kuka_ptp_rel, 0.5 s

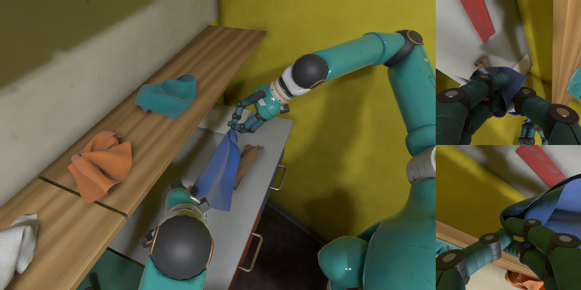R joints 111 86 -76 123 84 -61 -69, 498 -191 1190, 67 24 -70, -61 72 -33, 0, tips 0 -4 144, 12 5 146, -12 0 144. L joints 85 65 -39 118 -93 71 45, 473 68 1198, 49 -56 -67, 66 -27 70, 0, tips 0 5 147, 12 -6 147, -12 -5 147. Torso joints 482. Base. Camera 236 279 1659, 40 -58 -71, -86 -50 -7

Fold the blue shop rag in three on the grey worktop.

R: PTP_REL {A1 -5.81, A2 3.35, A3 -4.30, A4 7.78, A5 -12.92, A6 12.23, A7 7.71}
L: PTP_REL {A1 14.66, A2 -7.51, A3 -6.47, A4 -11.47, A5 3.82, A6 16.72, A7 6.30}
